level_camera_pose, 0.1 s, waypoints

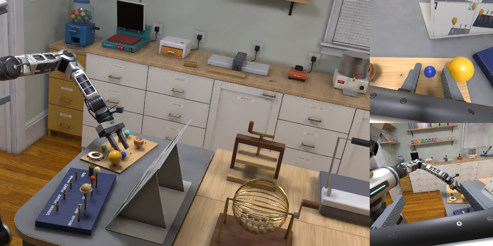R -520 568 1357, 29 7 95, 95 -13 -28, 110. L -141 885 1747, 60 66 -45, -60 0 -80, 40. Camera 1826, 5 39 92, 99 -13 0
R370642589529507595595487472110 L465721687560566455440500420040

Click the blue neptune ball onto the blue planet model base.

L467727685560566455440500420040
